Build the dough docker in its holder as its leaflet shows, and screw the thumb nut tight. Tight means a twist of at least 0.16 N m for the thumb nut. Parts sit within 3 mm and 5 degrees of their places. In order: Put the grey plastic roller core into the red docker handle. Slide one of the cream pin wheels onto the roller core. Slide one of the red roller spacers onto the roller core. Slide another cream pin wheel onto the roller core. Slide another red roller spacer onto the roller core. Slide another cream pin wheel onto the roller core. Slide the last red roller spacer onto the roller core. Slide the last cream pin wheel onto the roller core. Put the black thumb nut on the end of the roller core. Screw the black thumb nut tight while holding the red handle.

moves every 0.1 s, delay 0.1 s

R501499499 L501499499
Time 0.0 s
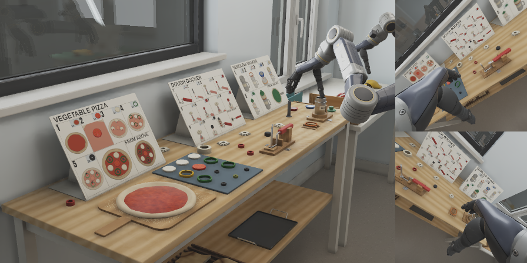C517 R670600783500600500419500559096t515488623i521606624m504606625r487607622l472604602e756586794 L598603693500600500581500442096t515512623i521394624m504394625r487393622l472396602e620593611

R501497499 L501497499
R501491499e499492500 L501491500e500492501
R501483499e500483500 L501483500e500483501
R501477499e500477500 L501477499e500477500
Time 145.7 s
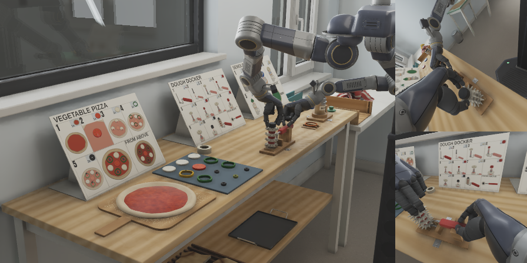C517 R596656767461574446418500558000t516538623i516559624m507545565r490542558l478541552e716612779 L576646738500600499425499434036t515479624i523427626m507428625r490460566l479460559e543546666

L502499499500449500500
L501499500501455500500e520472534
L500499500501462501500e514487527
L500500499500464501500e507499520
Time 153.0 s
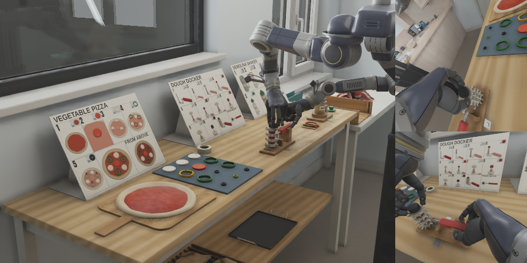C517 R597656767461574445418500558019t515523625i515569625m506545571r490540566l479539559e716612779 L576646738500600500483500599040t519479624i523424625m505424625r490458558l478459552e560554705

Ri499504500 Lt497504500r500500504
Rm500499501 Lr500500504l500500503
Rm500499501 Lr500500502l500500502
Rm500499501 L500498498r500500502l500500502
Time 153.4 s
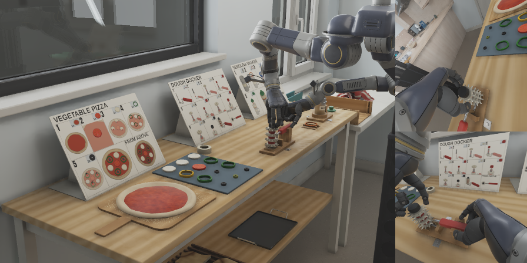C517 R596656767461574445418500558018t515524624i515570625m506544573r490540566l479539560e716612779 L576646738500600500483500598050t516486624i523420625m506421625r490459564l478460558e560554705

L500490498
R500498499i499503501 L500480497r500500501
R500491499 L499473488r500501501
R501481499 L498471476
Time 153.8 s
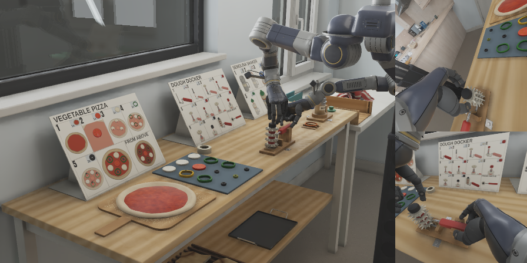C517 R596655768461574445418500558019t515524624i515573626m506543574r490540566l479539560e716612779 L575639737500600500483500599050t515486624i523420625m506421625r490459565l478461559e559548702

R504471499i500498500 L498476464r500501501
R509465500i500497499 L497481455
R519465503 L497484454
R528467505i500498500e527458516 L497486458e486488464
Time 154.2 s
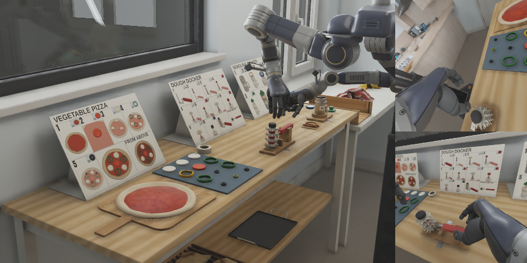C517 R599643768461575446418500558018t515524624i515570625m506543574r490541566l479539560e719610780 L574631722500600501483499599050t515486624i523420625m506421625r490460566l478461559e554540691

R532471506i500499500e529439523 L498489468e489495470
R530476506e525432520 L498493479e495496480
R523482505e516442514 L499497489
R516487503e510460506 L500499496
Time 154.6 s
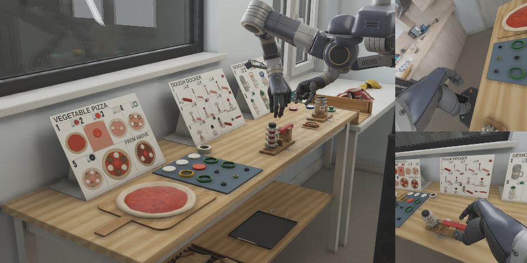C517 R612631771461575446419500558017t515524624i515569625m506543574r490541566l479539560e731587787 L573627709500600501483499598050t515486624i523420625m506421625r490460566l478461559e549535678

R508493501e505482501
Re500495501
R500500499
hold
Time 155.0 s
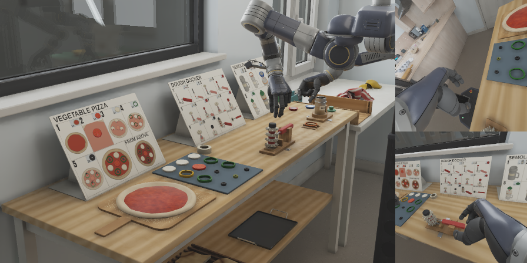C517 R615629772461574446418500558017t515524624i515569625m506543574r490541566l479539560e734576788 L573627709500600500483500598050t515486624i523420625m506421625r490460566l478461559e549535677

hold
hold
hold
hold
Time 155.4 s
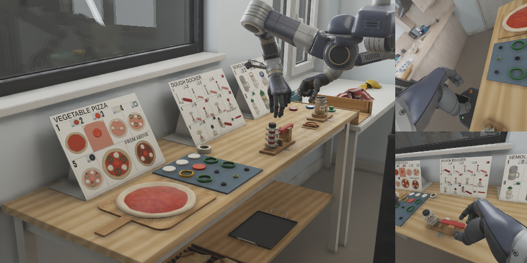C517 R615629772461574446418500558017t515524624i515569625m506543574r490541566l479539560e734576788 L573627709500600500483500598050t515486624i523420625m506421625r490460566l478461559e549535678

hold
hold
hold
hold
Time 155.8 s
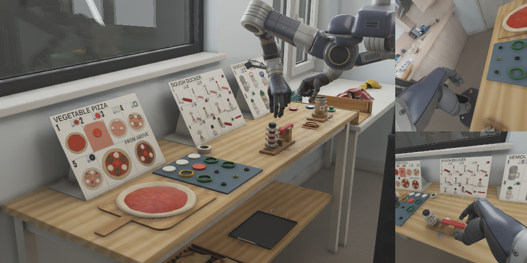C517 R615629772461574446418500558017t515524624i515569625m506543574r490541566l479539560e734576788 L573627709500600500483500598050t515486624i523420625m506421625r490460566l478461559e549535678

done
